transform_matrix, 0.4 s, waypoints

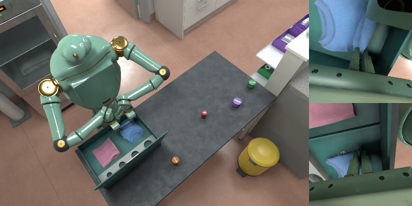R 348 -54 42, 17 7 -98, -99 0 -17, 7. L 349 51 41, 17 -7 -98, -99 -1 -17, 8. Base. Camera 1030 -156 1398, -44 26 -86, 62 78 -8
right matrix: 0.016 -0.986 0.165 0.348 -0.998 -0.005 0.069 -0.054 -0.068 -0.166 -0.984 0.042; gripper: 0.007
left matrix: -0.004 -0.986 0.166 0.349 -0.997 -0.008 -0.073 0.051 0.073 -0.166 -0.983 0.041; gripper: 0.008
base: 0.000 0.000 0.000

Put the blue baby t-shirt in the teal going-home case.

right matrix: 0.015 -0.989 0.145 0.347 -0.998 -0.005 0.069 -0.055 -0.068 -0.145 -0.987 0.040; gripper: 0.030
left matrix: -0.003 -0.989 0.147 0.347 -0.997 -0.008 -0.074 0.051 0.074 -0.147 -0.986 0.040; gripper: 0.030
